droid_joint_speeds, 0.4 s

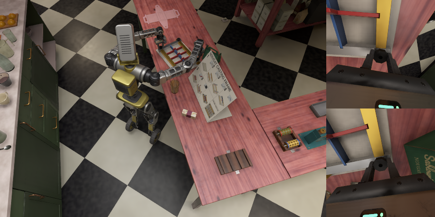R joints 84 35 -76 43 -101 94 -54, 591 -361 1002, 0 0 -100, 88 -48 0, 35. L joints 86 5 -85 50 -96 91 -83, 564 35 1000, 0 0 -100, -78 63 0, 35. Torso joints 468. Base. Camera -780 -822 2547, 41 27 -87, 50 -87 -3

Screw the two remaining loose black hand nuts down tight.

[-0.01, -0.01, 0.03, -0.01, -0.02, 0.01, 0.87, 0.77, 0.02, 0.00, -0.05, -0.01, 0.04, -0.02, -1.95, 0.77, 0.000, 0.000, 0.000, 0.000]
